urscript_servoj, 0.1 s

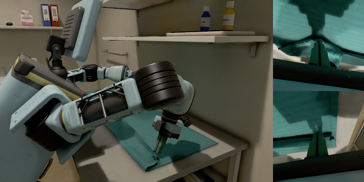R joints -16 138 41 104 129 -81 40, 453 -280 815, -38 1 -93, 0 -100 -1, 2. L joints 134 27 -99 73 121 -108 48, 526 177 828, -52 0 -85, 0 -100 0, 2. Torso joints 251. Base. Camera 55 -799 1236, 48 83 -27, 86 -50 0
servoj([-0.2813, 2.4052, 0.7224, 1.8131, 2.2563, -1.4147, 0.6962]) # right
rq_move(249) # right
servoj([2.3319, 0.4666, -1.7314, 1.2777, 2.1107, -1.8833, 0.8454]) # left
rq_move(249) # left
set_torso([0.251])
set_base([0.000, 0.000, 0.0000])

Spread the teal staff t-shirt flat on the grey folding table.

servoj([-0.3433, 2.4122, 0.7620, 1.7591, 2.2600, -1.4608, 0.6832]) # right
rq_move(255) # right
servoj([2.3261, 0.4238, -1.7931, 1.1926, 2.1463, -1.8851, 0.7852]) # left
rq_move(255) # left
